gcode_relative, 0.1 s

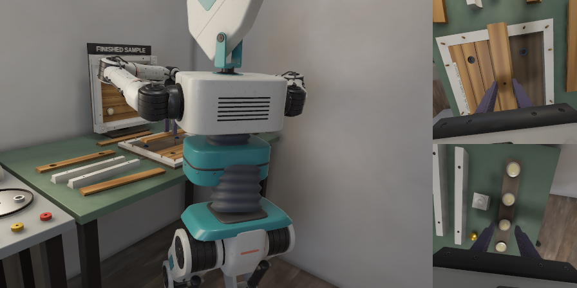R 579 -307 62, 1 0 -100, -86 -51 0, 56. L 492 83 89, 0 1 -100, 86 50 0, 41. Base. Camera -865 412 476, 88 -36 -30, -37 -93 6

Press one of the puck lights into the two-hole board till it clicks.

T2 G91 G1 X-0.4 Y-3.6 Z-3.7 A0.0 B0.0 C0.0 S31.7
